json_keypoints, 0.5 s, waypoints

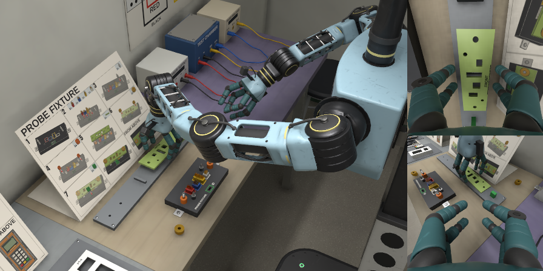R 455 -83 113, 53 63 -57, 77 -64 0, 25, tips 19 -20 131, 19 20 131, -19 21 131, -19 -21 131. L 587 100 38, 0 8 -100, 100 -1 0, 68, tips 19 42 131, 19 -42 131, -19 -42 131, -19 42 131. Base. Camera -65 999 1080, 36 -65 -67, -87 -49 0
{"right": {"points": [392.1, -159.0, 181.6, 438.1, -69.1, 113.1, 472.3, -97.7, 113.1], "thumb": [18.6, -20.4, 130.8], "index": [18.6, 20.4, 130.8], "middle": [-18.6, 21.0, 131.2], "ring": [-18.6, -20.7, 131.1]}, "left": {"points": [586.8, 90.2, 157.7, 630.3, 99.7, 38.0, 542.8, 101.0, 38.3], "thumb": [18.6, 41.9, 131.1], "index": [18.6, -41.9, 131.1], "middle": [-18.6, -41.5, 130.9], "ring": [-18.6, 42.0, 131.0]}, "base": [0.0, 0.0, 0.000]}

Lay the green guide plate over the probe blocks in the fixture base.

{"right": {"points": [392.1, -159.0, 181.7, 438.2, -69.2, 113.1, 472.2, -97.6, 113.1], "ring": [-18.6, -20.7, 131.2]}, "left": {"points": [586.4, 90.3, 148.3, 630.1, 99.7, 28.6, 542.4, 101.1, 28.9], "thumb": [18.6, 42.1, 131.1], "index": [18.6, -42.0, 131.1], "middle": [-18.6, -41.8, 130.6], "ring": [-18.6, 42.2, 131.0]}, "base": [-0.1, 0.0, 0.000]}
